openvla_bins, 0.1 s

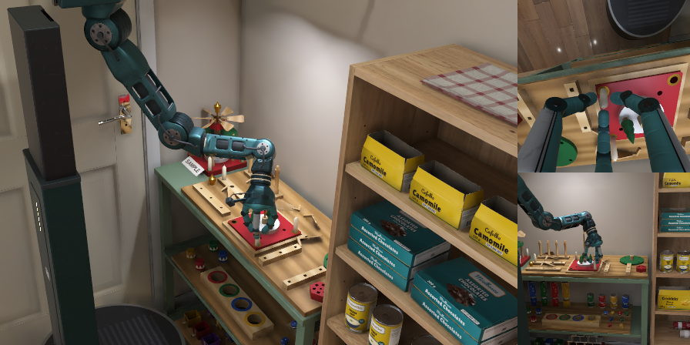R -3 173 1921, -4 87 50, 13 -49 86, 25, tips 0 -21 152, 18 10 153, -18 10 152. Base. Camera 1193, 4 -87 -50

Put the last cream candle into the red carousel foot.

126 119 128 128 124 125 44 128 128 128 128 128 128 128 128 128 128 128 128
